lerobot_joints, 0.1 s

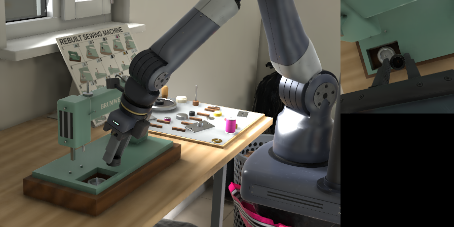R joints -53 35 95 -31 40 76, 404 338 102, 40 -1 -92, -1 -100 1, 31. Torso joints 513. Base. Camera -222 1313 558, 43 -85 -29, -89 -46 4
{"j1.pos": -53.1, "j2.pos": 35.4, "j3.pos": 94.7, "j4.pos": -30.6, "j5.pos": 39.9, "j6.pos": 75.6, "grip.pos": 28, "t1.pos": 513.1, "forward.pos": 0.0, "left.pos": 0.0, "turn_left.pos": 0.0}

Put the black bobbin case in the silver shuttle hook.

{"j1.pos": -53.6, "j2.pos": 40.1, "j3.pos": 88.8, "j4.pos": -30.0, "j5.pos": 40.9, "j6.pos": 75.1, "grip.pos": 0, "t1.pos": 513.1, "forward.pos": 0.1, "left.pos": -0.2, "turn_left.pos": 0.0}
